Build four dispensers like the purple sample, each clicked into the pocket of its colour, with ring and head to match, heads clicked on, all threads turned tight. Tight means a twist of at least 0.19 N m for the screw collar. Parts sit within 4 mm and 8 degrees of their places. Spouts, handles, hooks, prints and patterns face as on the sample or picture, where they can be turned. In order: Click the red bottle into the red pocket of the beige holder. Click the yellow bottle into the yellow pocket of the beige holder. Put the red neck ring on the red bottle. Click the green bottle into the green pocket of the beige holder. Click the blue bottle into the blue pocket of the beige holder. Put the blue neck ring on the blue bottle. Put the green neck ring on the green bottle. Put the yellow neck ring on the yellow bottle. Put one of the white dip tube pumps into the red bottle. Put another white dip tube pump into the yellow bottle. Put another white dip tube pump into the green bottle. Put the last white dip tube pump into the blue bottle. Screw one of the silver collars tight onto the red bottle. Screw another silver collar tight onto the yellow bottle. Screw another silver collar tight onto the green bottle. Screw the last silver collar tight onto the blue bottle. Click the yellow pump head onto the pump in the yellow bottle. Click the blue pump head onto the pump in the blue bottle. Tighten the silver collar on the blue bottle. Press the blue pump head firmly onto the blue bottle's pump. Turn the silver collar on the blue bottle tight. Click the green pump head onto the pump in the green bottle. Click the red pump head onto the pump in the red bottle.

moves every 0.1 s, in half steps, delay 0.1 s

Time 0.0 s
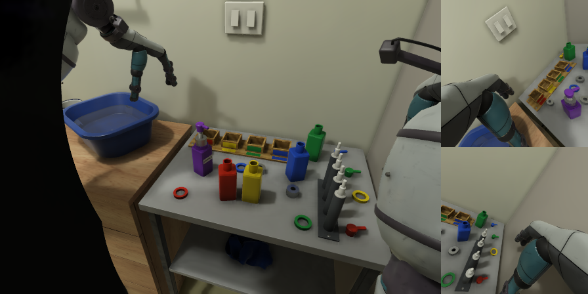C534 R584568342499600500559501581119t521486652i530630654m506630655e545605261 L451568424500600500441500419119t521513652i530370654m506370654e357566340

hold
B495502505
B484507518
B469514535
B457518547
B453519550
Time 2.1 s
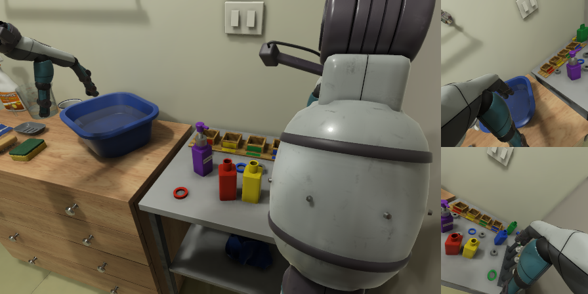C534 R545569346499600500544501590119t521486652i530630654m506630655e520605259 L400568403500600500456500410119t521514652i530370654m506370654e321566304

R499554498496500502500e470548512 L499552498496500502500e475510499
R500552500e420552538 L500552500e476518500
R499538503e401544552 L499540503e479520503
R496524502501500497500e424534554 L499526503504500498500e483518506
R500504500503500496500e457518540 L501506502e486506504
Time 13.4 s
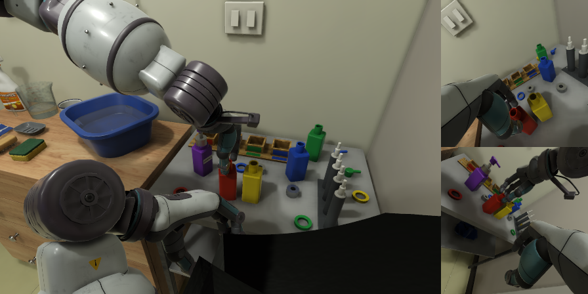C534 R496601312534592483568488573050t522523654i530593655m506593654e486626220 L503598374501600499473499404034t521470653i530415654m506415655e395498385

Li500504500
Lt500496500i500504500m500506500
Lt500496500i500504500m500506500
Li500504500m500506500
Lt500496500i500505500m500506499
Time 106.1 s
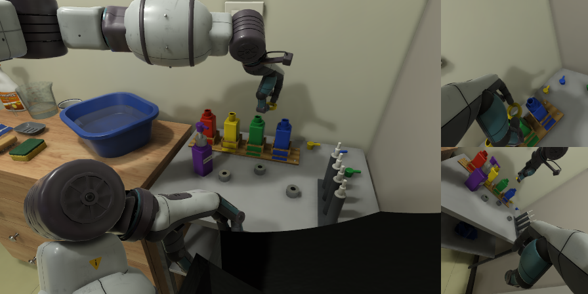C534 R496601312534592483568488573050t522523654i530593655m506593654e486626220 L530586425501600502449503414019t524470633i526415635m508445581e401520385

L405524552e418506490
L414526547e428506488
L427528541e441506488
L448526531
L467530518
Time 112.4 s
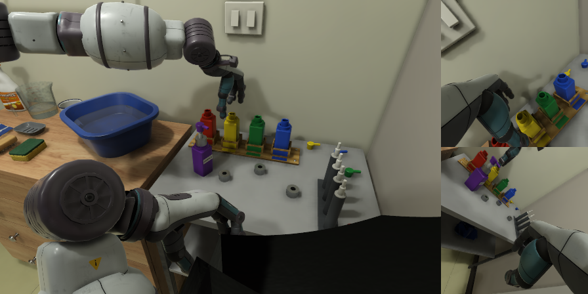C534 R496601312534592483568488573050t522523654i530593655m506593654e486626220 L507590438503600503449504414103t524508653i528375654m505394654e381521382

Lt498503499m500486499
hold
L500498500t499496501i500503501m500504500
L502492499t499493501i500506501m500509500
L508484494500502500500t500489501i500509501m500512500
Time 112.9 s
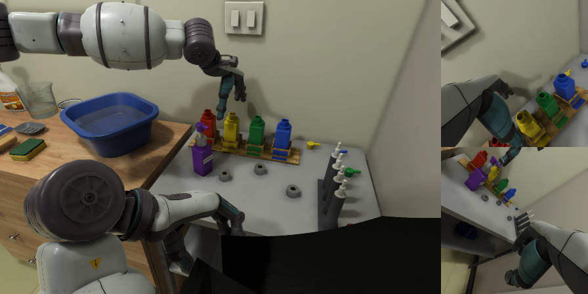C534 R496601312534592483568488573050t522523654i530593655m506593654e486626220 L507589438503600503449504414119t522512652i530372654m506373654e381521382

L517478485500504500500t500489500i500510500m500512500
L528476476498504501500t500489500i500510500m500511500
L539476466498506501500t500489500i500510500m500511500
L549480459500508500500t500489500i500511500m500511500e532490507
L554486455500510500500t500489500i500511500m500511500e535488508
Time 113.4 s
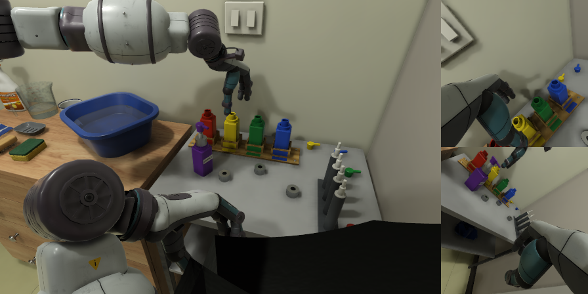C534 R495601312534592483568488573050t522523654i530593655m506593654e487626220 L513584433503600502446503416087t522496653i530386655m506390654e384520383

L556488451500510500500t500489500i500511500m500512500
L556494449499510503500t500490500i500511500m500512500
L556492451498512501500t500490500i500511500m500512500
L557494453498512501500t500491500i500511500m500511500
L556496451500512500500t500491500i500511500m500511500e545496505
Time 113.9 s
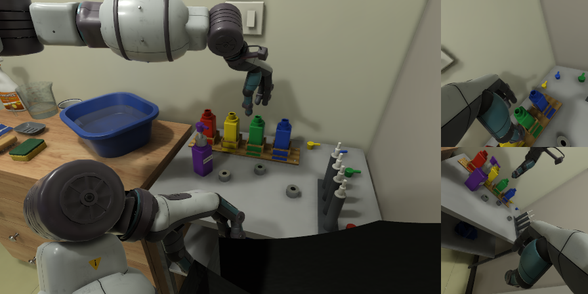C534 R496601312534592483568488573050t522523654i530593655m506593654e487626220 L527582421502600502439503421054t522480653i530404655m506408654e395518385

L556496451500512500500t500491500i500511500m500505500e546494505
L556496451498512501500t500490500i500506500m500505500e546496503
L556498451498512501500t500496500i500506500e547500502
L555500452500512500500t500499499i500503499m500503499e547500502
L556500451500512500500t499500500i500502500m500501500
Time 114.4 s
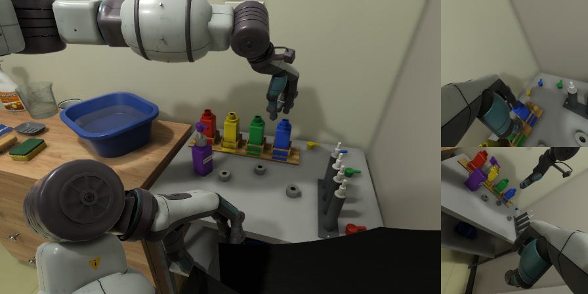C534 R496601312534592483568488573050t522523654i530593655m506593654e487626220 L542581408501600501431501428029t522467653i530417655m506419654e407518386

L556498451498512501500t500497500i500501500
L556500451498512501500t500497500i500502500
L556502451500512500500t500499500i500501500e556500496
L556504451500512500500e553498495
L555504452500510500500t500499500i500499500e555500494
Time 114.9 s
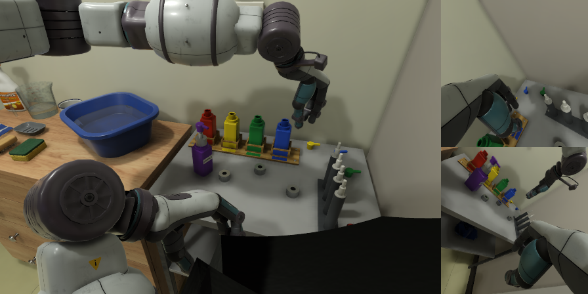C534 R496601312534592483568488573050t522523654i530593655m506593654e487626220 L558581394501600500423501437025t521465653i530421655m506419654e423518385

L553508453500508500500e554506492
L550508456500508500500
L544508462500508500500
L535514470
L524516480500504500500
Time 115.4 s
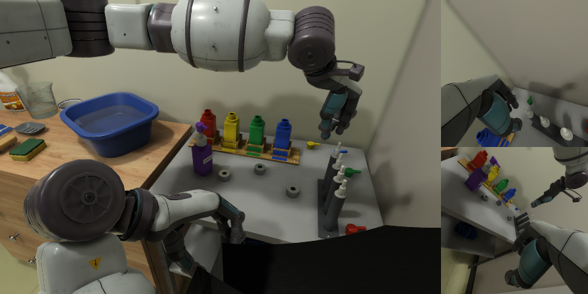C534 R496601312534592483568488573050t522523654i530593655m506593654e487626220 L569583384500600500418500442024t522465653i530420655m506419654e433520384

L514516487
L505514496
L502508499
L498506501
hold
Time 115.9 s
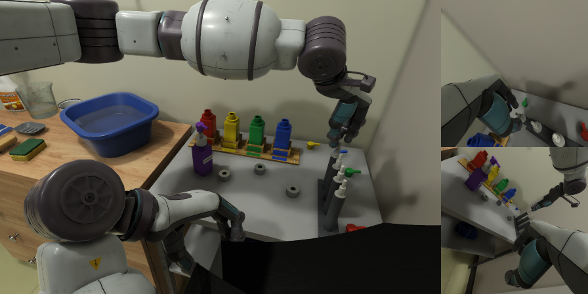C534 R496601312534592483568488573050t522523654i530593655m506593654e487626220 L573586381500600500417500444024t522465653i530420655m506419654e437522382

hold
hold
L502508499
L502516499
L504520498498500501500e504504498
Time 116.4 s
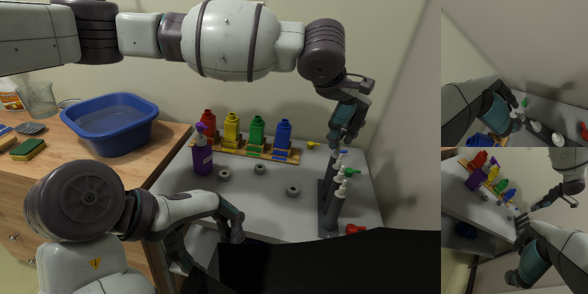C534 R496601312534592483568488573050t522523654i530593655m506593654e487626220 L573587380500600500417500444024t522465653i530420655m506419654e437523382

L503518501
L502522499
L501526497
L500520500
L500512500
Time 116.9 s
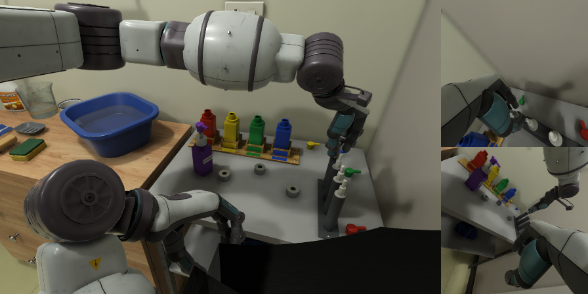C534 R496601312534592483568488573050t522523654i530593655m506593654e487626220 L573593380500600499417499444024t522465653i530420655m506419654e438525382

hold
hold
hold
Lt500497500i500503500m500503500
Lt500496500i500505500m500505500
Lt500496500m500505500
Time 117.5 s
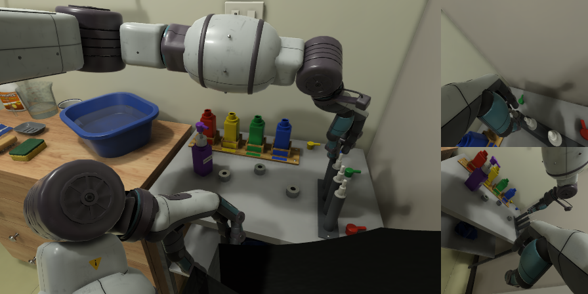C534 R496601312534592483568488573050t522523654i530593655m506593654e487626220 L573594380500600499417499444022t522463653i530421655m506421655e438526382

Lt500496500i500505500m500505500
Lt500496500i500505500m500505500
Li500505500m500505500
Lt499496500i500505500m500505500
Lt499496500i500506500m500505500
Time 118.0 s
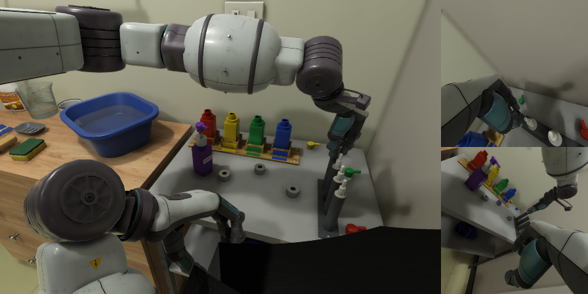C534 R496601312534592483568488573050t522523654i530593655m506593654e487626220 L573594380500600499417499444007t522457653i530429655m506429655e438526382

L500500500500502500500t500496500i500506500m500505500
Lt500496500i500500499m500502500
Lt501497499i500503499m500501499
Lt501494498i500505498m500502498
L500498500
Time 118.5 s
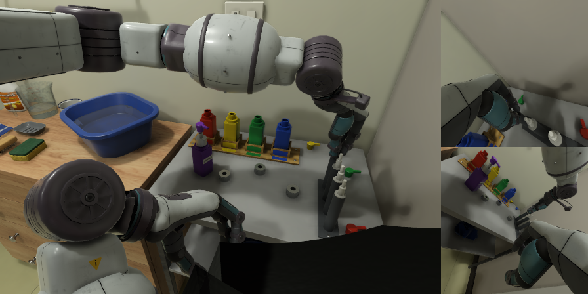C534 R496601312534592483568488573050t522523654i530593655m506593654e487626220 L573594380500600499417499445002t522454653i530432655m505432655e437526382

L500486500t500494498i500506498m500503499
L500468500
L500442500m501503499e498464505
L500420500e499450507
L500400500t500494498e499442507
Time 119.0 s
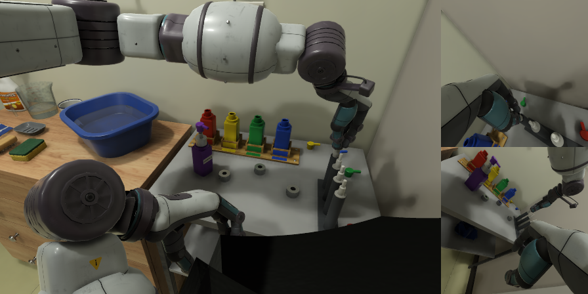C534 R496601312534592483568488573050t522523654i530593655m506593654e487626220 L574583380500600499417500445000t522454653i530434654m506432655e437520383

L498396501t500495499e498444505
L490402507500496500500t500494499e491448504
L476420516500494500500t500495499e480458505
L454446533500494500500t500494498i499503499e458470509
L431464550498494501500e433482512
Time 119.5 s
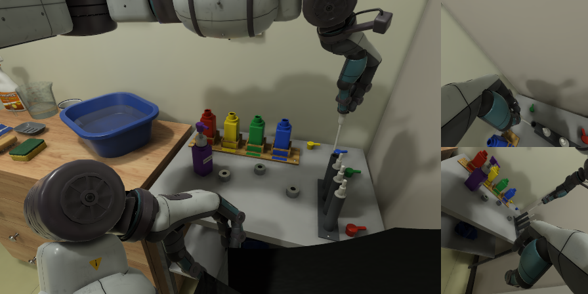C534 R496601312534592483568488573050t522523654i530593655m506593654e487626220 L569561383500600500419500442000t522454653i530434654m506432655e432508384

L414478565498492501500e417490513
L410482567500490500500e416492509
L409490565500488500500e414494505
L413490563500488500500e417496502
L411494564499490503500e418498499
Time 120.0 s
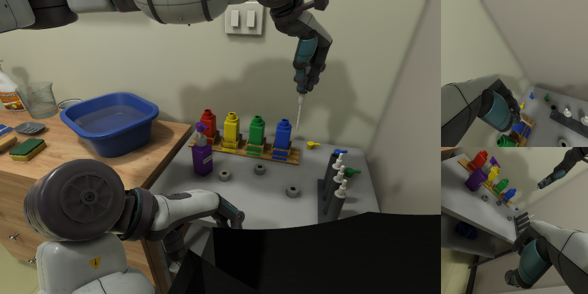C534 R496601312534592483568488573050t522523654i530593655m506593654e487626220 L548557399501600499424500435001t522454653i530433655m506432655e414506386

L411496564499490503500e421498497
L410498567501488502500e422498495
L410498567500488500500e421500491
L410496567500488500500e426500489
L409500565500488500500e430502487
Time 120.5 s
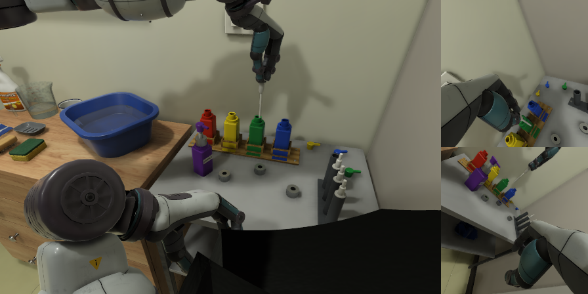C534 R496601312534592483568488573050t522523654i530593655m506593654e486626220 L525556416500600499430500428001t522454653i530433655m506432655e394506385

L411504564501490502500e431502486
L412502566501490502500e435502484
L412504566499490503500e439502483
L412506566500490500500e440502482
L417512559500492500500
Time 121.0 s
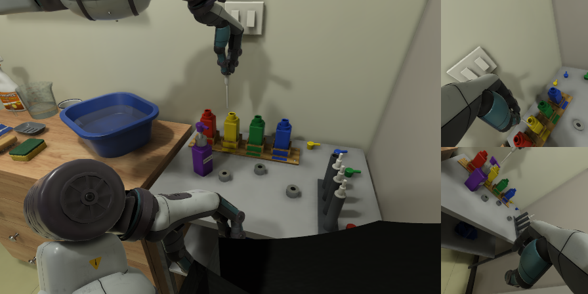C534 R496601312534592483568488573050t522523654i530593655m506593654e487626220 L502556432500600499437499422001t522454653i530433655m506432655e376507381

L427514552500494500500
L447514538500496500500
L469520524501496502500
L487516510
L497510504
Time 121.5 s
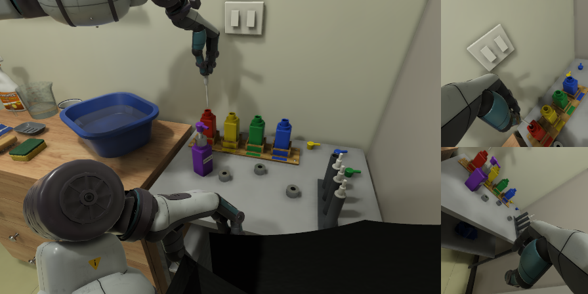C534 R495601312534592483568488573050t522523654i530593655m506593654e487626220 L487561443500600499441499419001t521454653i530433655m506432655e366509378

hold
hold
hold
L503504496502500499500
L505512496504500500500
L503524496
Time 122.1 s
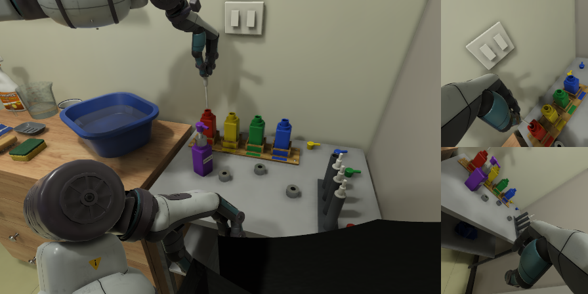C534 R496601312534592483568488573050t522523654i530593655m506593654e487626220 L488561443500600500441499419001t521454653i530433655m506432655e365510378

L502536499e497508499
L500554500e500514500
L500568500e499524498
L500572500e502528499
L500568500e501530497
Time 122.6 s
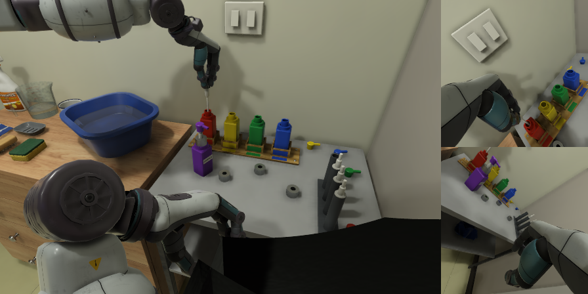C534 R496601312534592483568488573050t522523654i530593655m506593654e487626220 L488573442499600501441500419001t521454653i530433655m506432655e366513378

L500560500e502522499
L501548502
L500542500
L500532500
L500522500502500499500
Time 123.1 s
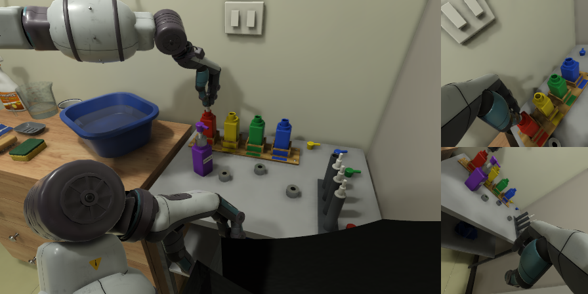C534 R496601312534592483568488573050t522523654i530593655m506593654e487626220 L488587442499600501441500419001t521454653i530433655m506432655e366519378

L500516500
L499508498
Lm500504498
hold
hold
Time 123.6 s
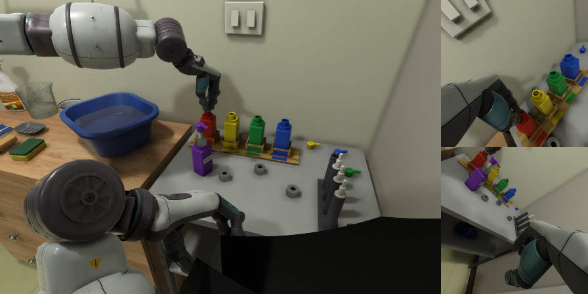C534 R496601312534592483568488573050t522523654i530593655m506593654e487626220 L488591442499600502441501419000t521454653i530433655m506432655e366521377

L501502502
L501506502
L500510500
L500500500
hold
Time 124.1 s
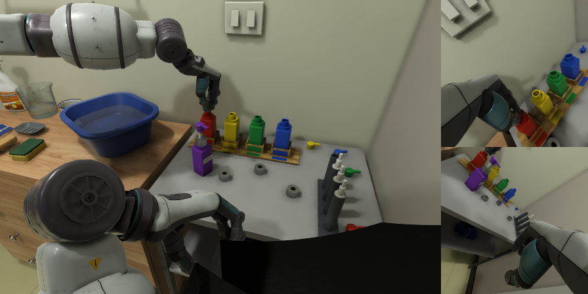C534 R496601312534592483568488573050t522523654i530593655m506593654e487626220 L488591442500600502441501419000t521453653i530433655m506433654e367521377

hold
hold
hold
hold
hold
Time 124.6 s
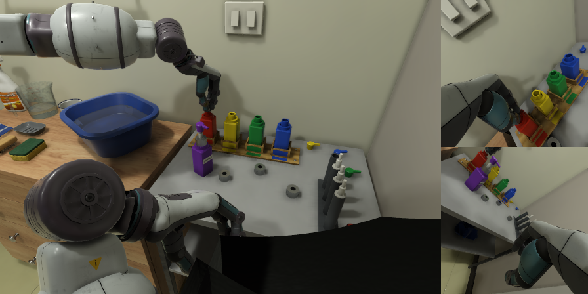C534 R496601312534592483568488573050t522523654i530593655m506593654e487626220 L488591442499600502441501419000t522454653i530433655m506433654e367521377

Lt500498499i500502499m500502499
Lt500501500i500499500m500499500
hold
Li500499500m500499500
Lt500501500i500499500m500499500
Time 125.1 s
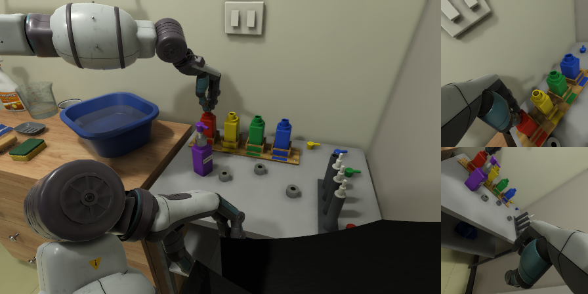C534 R496601312534592483568488573050t522523654i530593655m506593654e487626220 L488591442499600502441501419002t521455653i530432655m505431654e367521377

Lt500502500i500498500m500498500
Lt500507500i500492500m500493500
Lt500510500i500486499m501487499
Li500489500m500489500
Lt500504500i500494500m500495500
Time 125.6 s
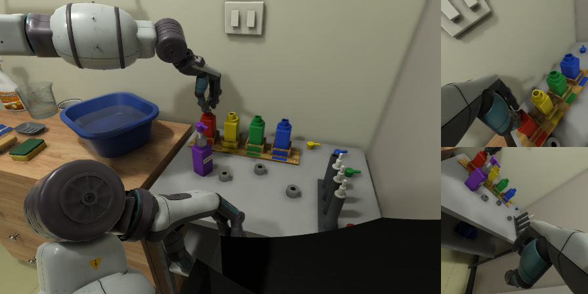C534 R496601312534592483568488573050t522523654i530593655m506593654e487626220 L488591442499600502441501419020t521462653i530422654m506422654e367521377

hold
L499498498i500501500
L499486498
L500468500
L510444493500502500500
L521430479498504501500
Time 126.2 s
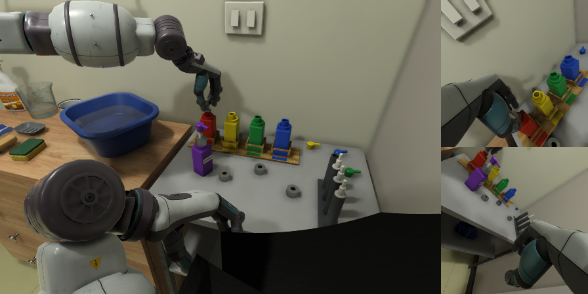C534 R496601312534592483568488573050t522523654i530593655m506593654e487626220 L488587442500600502441501419024t521465653i530420654m506420654e366519377

L546436458498506501500e520472510
L567452440500508500500e535478514
L581472428500510500500e545488516
L584482425500510500500e552494517
L585494422498510501500e560500518
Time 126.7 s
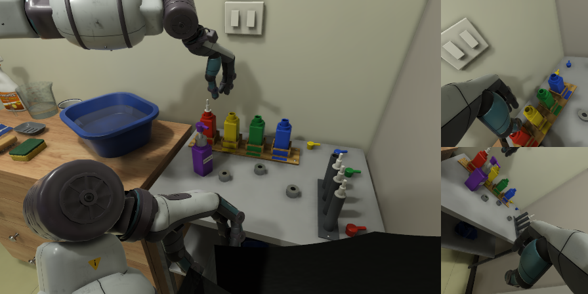C534 R496601312534592483568488573050t522523654i530593655m506593654e487626220 L501574431500600502437501423024t521465653i530420654m506420654e372515380

L585498422498510501500e561502517
L586502424497512499500e565504516
L586504424499512498500e566506513
L584506425500512500500e570506511
L583510423500510500500e573508510
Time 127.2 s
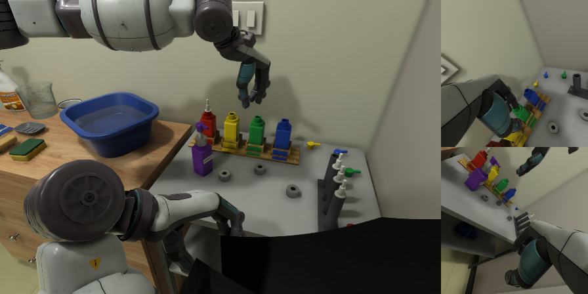C534 R496601312534592483568488573050t522523654i530593655m506593654e487626220 L523574411500600501429500429024t521465653i530420654m506420654e389515384

L583512423498512501500e577510508
L585512422497512499500e582510505
L586512424499510498500e581510503
L584514425499510498500e584512500
L584518425500510500500e584514495
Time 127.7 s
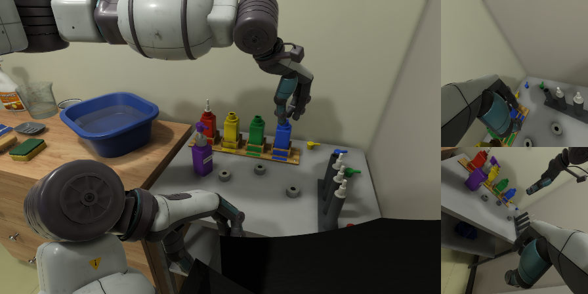C534 R496601312534592483568488573050t522523654i530593655m506593654e487626220 L545577391500600500423500436024t521465653i530420654m506420654e409517386

L582520426500510500500e587514492
L577522430500508500500e581516488
L568526437499506498500e572520488
L550524456499504498500
L528530471500504500500
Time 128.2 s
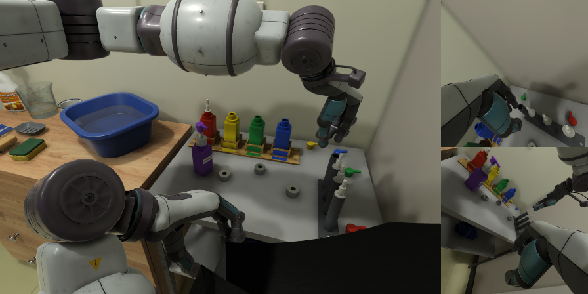C534 R496601312534592483568488573050t522523654i530593655m506593654e487626220 L567583371500600500418500443024t521465653i530420654m506420654e433522383

L513518490
L505510496
L500504500
hold
hold
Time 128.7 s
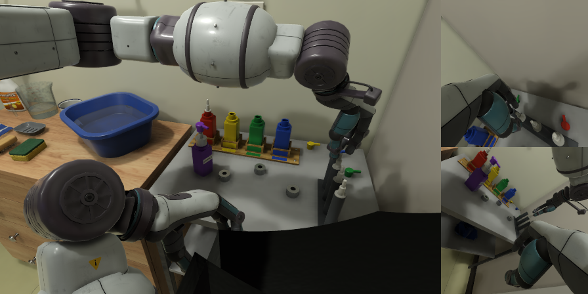C534 R496601312534592483568488573050t522523654i530593655m506593654e486626220 L569586369500600500417500444024t521465653i530420654m506420654e435524383

hold
L502508499
L504516498
L504520498
L502520499499500498500
L500520500
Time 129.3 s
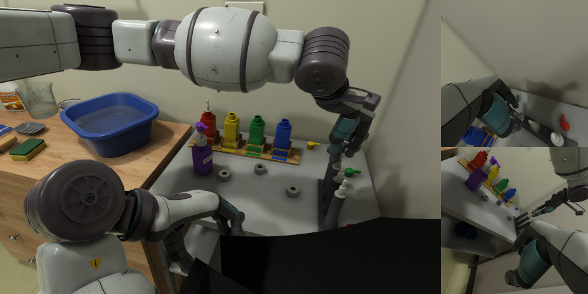C534 R496601312534592483568488573050t522523654i530593655m506593654e486626220 L570589369500600500417500444024t521465653i530420654m506420654e436526382

L500520500
L500514500
L500510500
L500506500
hold
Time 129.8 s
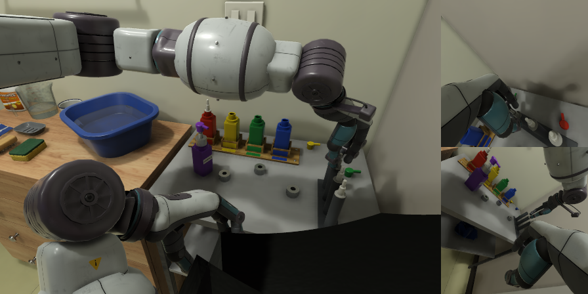C534 R496601312534592483568488573050t522523654i530593655m506593654e486626220 L570593369500600499417500444024t521465653i530420654m506420654e435529382

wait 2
Li500501500m500501500
Lt500496500i500504500m500504500
hold
Li500504500m500504500
Lt500497500i500504500m500504500
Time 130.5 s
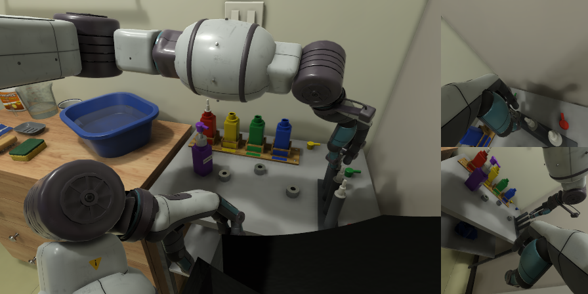C534 R496601312534592483568488573050t522523654i530593655m506593654e486626220 L570593369500600499417500444019t521462653i530423654m506423654e435529382

Lt500497500i500504500m500504500
Li500504500m500505500
Lt500497500i500504500m500505500
Lt500497500i500504500m500505500
Lt500497500i500505500m500505500
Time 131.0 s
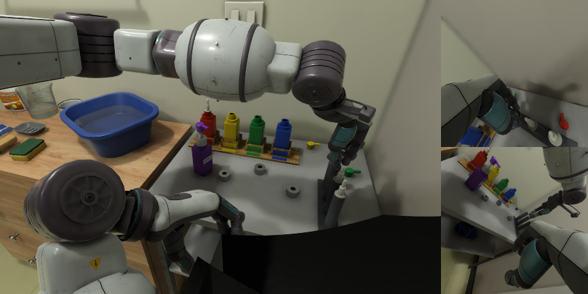C534 R496601312534592483568488573050t522523654i530593655m506593654e486626220 L570593369500600499417500444009t522458653i530428654m506429654e435529382

Lt500497500i500505500m500505500
L500500500t500497500i500499500m501500500
L500500500t500499500i500502499m500501499
Lt500496499i500504499m500501499
Lt500494498i500507498m500504499
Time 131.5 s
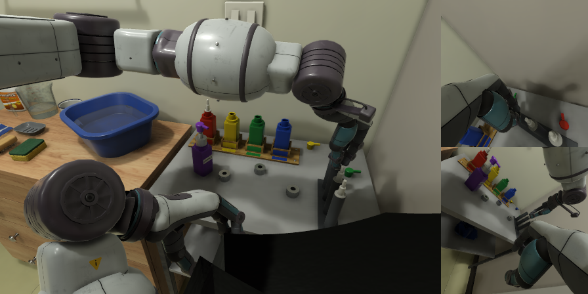C534 R496601312534592483568488573050t522523654i530593655m506593654e487626220 L570593369500600499417500444004t522455653i530431655m506432655e435529382

Lt500495498i500505498m500503499
Lt500494499i500505499m500504499
Li499504499
Lt500494499
L500498500t500493498i499506498m501504499e503490501
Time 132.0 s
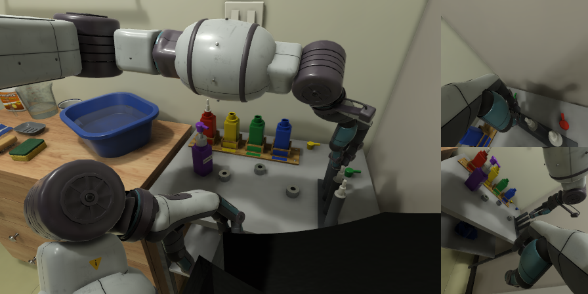C534 R496601312534592483568488573050t522523654i530593655m506593654e486626220 L570593369500600499417500444001t522454653i530434655m505433655e435529382

L500486500
L500466500t501492498
L498436501i500506498
L499410498m500504498e501448506
L499392498t500491497m500505498e503436505
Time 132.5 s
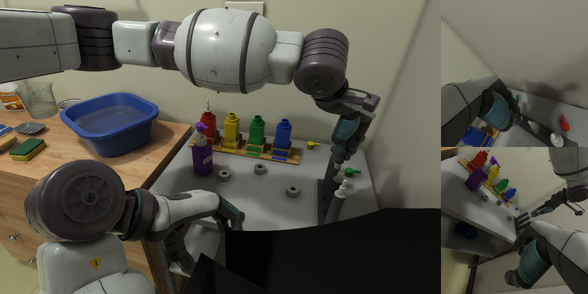C534 R496601312534592483568488573050t522523654i530593655m506593654e487626220 L570587369501600499417500444000t522455653i530434655m506434655e435525383

L498388501500498500500i500506498e503436505
L487406515501496502500e487448506
L473428531499494503500e475460508
L451450554498492501500t501491497e447472510
L431470575500490500500e428484512
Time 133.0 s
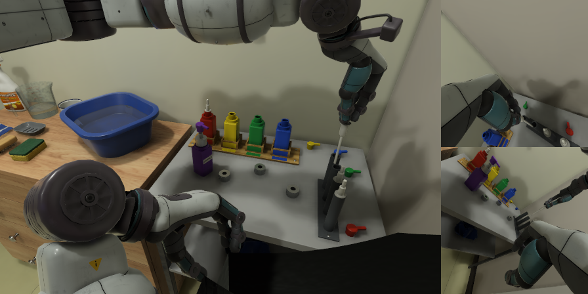C534 R496601312534592483568488573050t522523654i530593655m506593654e487626220 L567562371500600500419500442000t522454653i530435655m505434655e433511384

L421482586500488500500e418492510
L419488587500488500500e419496507
L421490586500486500500e422496504
L423494585500486500500e423498501
L421496586500486500500e428498499
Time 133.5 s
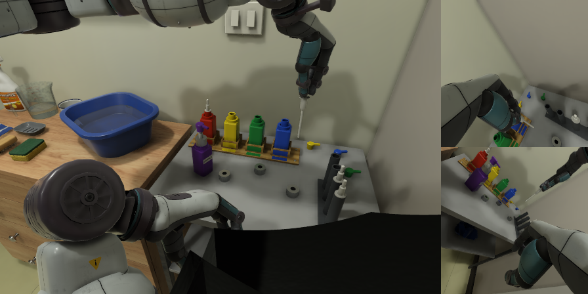C534 R496601312534592483568488573050t522523654i530593655m506593654e487626220 L546556394501600499426500433000t522453653i531435655m505434655e409508386

L420498589501486502500e428498497
L420500589501486502500e436500495
L421500586500486500500e439500493
L423502585500488500500e438502492
L423506585501488502500e445504491
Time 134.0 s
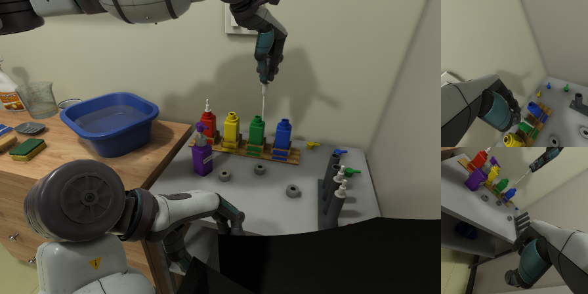C534 R496601312534592483568488573050t522523654i530593655m506593654e487626220 L526556417501600499435500424000t522453653i531435655m505434655e391508385

L426510582501490502500e449506491
L433514574500492500500e451506490
L449522555500494500500
L466520536
L485518516
